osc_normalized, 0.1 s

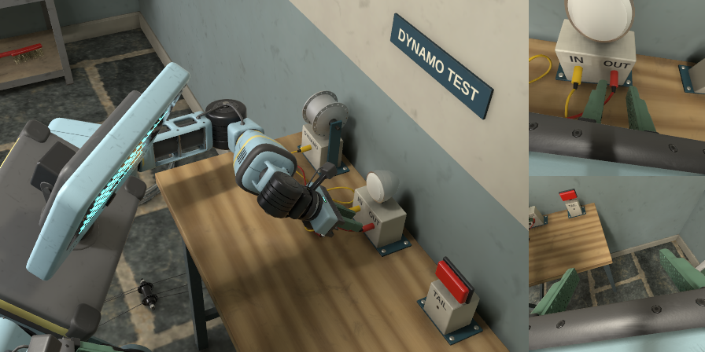R 352 -328 368, 79 24 -56, 37 -92 11, 110. L 648 262 95, 74 31 -60, 39 -92 1, 28. Base. Camera 551 -675 1067, -7 73 -67, 99 10 0

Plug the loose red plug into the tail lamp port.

[0.000, 0.000, 0.000, 0.000, 0.000, 0.000, -1.00, -0.048, 0.036, 0.025, 0.001, -0.001, -0.185, 0.50, 0.000, 0.000, 0.000]
